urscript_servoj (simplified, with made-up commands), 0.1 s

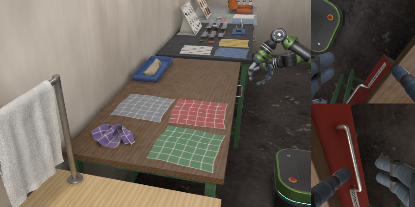R joints -37 -22 104 -72 -41 -97, 446 -92 830, 54 -2 -84, -84 8 -54, 35, tips 0 -27 145, 12 25 147, -12 25 146. L joints -11 -8 128 -22 -86 -149, 439 193 962, 0 0 -100, 91 42 0, 80, tips 0 49 145, 12 -48 146, -12 -48 146. Torso joints 684. Base. Camera 532 1821 1585, 26 -85 -45, -96 -28 -3
right: servoj([-0.6412, -0.3762, 1.8154, -1.2550, -0.7112, -1.6990])
right: rq_move(185)
right: set_thumb([0.000, -0.027, 0.145])
right: set_index([0.012, 0.025, 0.147])
right: set_middle([-0.012, 0.025, 0.146])
left: servoj([-0.1958, -0.1452, 2.2345, -0.3917, -1.4978, -2.6063])
left: rq_move(92)
left: set_thumb([0.000, 0.049, 0.145])
left: set_index([0.012, -0.048, 0.146])
left: set_middle([-0.012, -0.048, 0.146])
set_torso([0.684])
set_base([0.000, 0.000, 0.0000])

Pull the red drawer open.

right: servoj([-0.6536, -0.2917, 1.5848, -1.6570, -0.6652, -1.3243])
right: rq_move(181)
right: set_index([0.012, 0.026, 0.146])
right: set_middle([-0.012, 0.026, 0.147])
left: rq_move(93)
left: set_thumb([0.000, 0.050, 0.145])
left: set_middle([-0.012, -0.049, 0.146])
set_base([0.000, 0.000, 0.0001])
